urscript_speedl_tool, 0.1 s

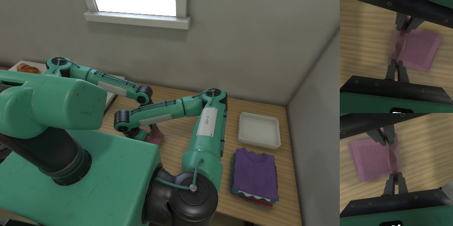R -165 769 449, 27 96 6, 86 -21 -45, 9. L -127 768 532, 11 96 -24, -89 20 40, 7. Base. Camera 871, -4 77 64, 100 5 0

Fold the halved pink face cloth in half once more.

speedl(in_tool([-0.004, -0.099, -0.007, -0.20, -0.01, 0.00]), a=5) # right
rq_move(243) # right
speedl(in_tool([-0.002, 0.102, -0.008, 0.26, 0.03, 0.00]), a=5) # left
rq_move(243) # left
set_base([0.000, 0.000, 0.00])
